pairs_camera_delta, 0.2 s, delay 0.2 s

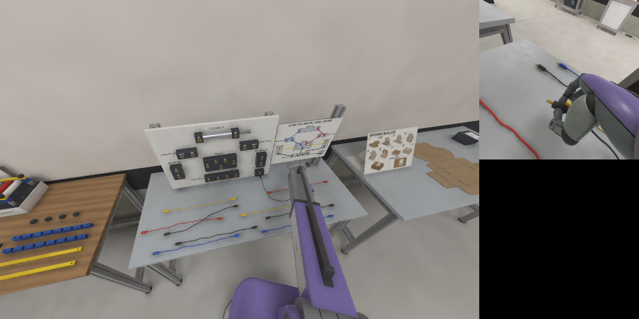R 435 205 1032, 29 46 84, 44 72 -55, 0, tips 18 36 104, 19 59 104, 7 33 71, -8 29 65, -17 31 57. Base. Camera 920, 0 -72 -70

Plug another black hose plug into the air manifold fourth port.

position x=-93 y=-9 z=-8 rotation rx=+6.8 ry=-14.5 rz=-7.9 thumb thumb_x=+0 thumb_y=+4 thumb_z=-3 index index_x=+1 index_y=-7 index_z=-4 middle middle_x=+0 middle_y=+0 middle_z=-1 ring ring_x=+0 ring_y=+0 ring_z=-1 little little_x=+1 little_y=+0 little_z=+0
